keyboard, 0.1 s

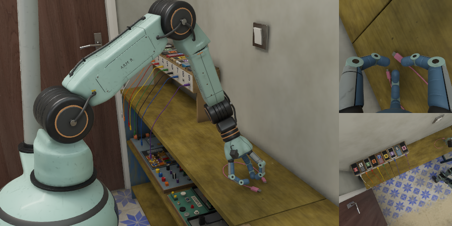R 234 668 1055, 40 85 -35, -63 53 57, 26, tips 0 -21 133, 18 11 133, -18 10 133. Base. Camera 1460, -2 37 93, 100 5 0

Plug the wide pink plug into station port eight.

> d2 f6 s3
